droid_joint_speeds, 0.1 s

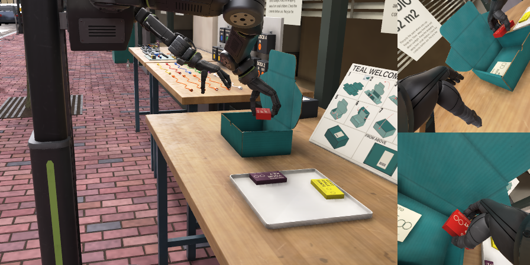R joints 87 22 -120 100 41 -71 114, 528 -75 927, 0 0 -100, 96 -28 0, 40, tips 13 11 104, 18 64 105, 3 64 105, -11 63 102, -23 62 92. L joints 73 72 -110 124 3 -31 79, 457 219 952, 24 -11 -97, -88 40 -26, 81, tips 13 10 103, 18 -88 105, 3 -90 105, -11 -90 102, -24 -88 86. Torso joints 824. Base. Camera 22 -1236 1236, 24 93 -29, 97 -24 1

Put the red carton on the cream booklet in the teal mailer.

[-0.04, -0.56, 0.04, -0.44, 0.07, 0.23, -0.28, 0.69, 0.000, 0.000, 0.000, 0.000, 0.000, 0.000, 0.000, 0.000, 0.000, 0.000, 0.000, 0.000, 0.000, 0.000, 0.000, 0.03, 0.01, -0.01, 0.02, 0.03, 0.00, -0.03, 0.00, 0.000, 0.000, 0.000, 0.000, 0.000, 0.000, 0.000, 0.000, 0.000, 0.000, 0.000, 0.000, 0.000, 0.000, 0.000, -0.008, 0.000, 0.000, 0.00]
